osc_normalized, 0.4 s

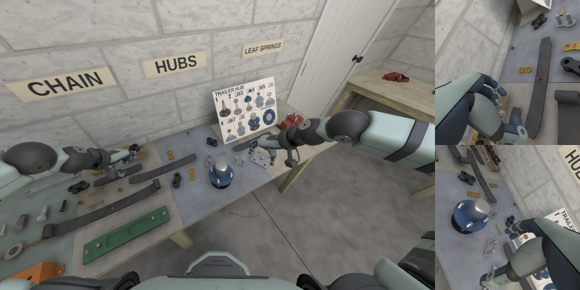R 460 -158 216, -1 0 -100, 65 76 -1, 75, tips 13 -4 104, 20 83 105, 5 83 105, -8 34 55. L 441 345 167, 0 -1 -100, -98 18 0, 25, tips 14 -13 90, 13 -65 92, 5 -36 62, -8 -34 55. Base. Camera 132 2 646, 67 1 -75, 1 -100 0

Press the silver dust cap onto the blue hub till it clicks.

done
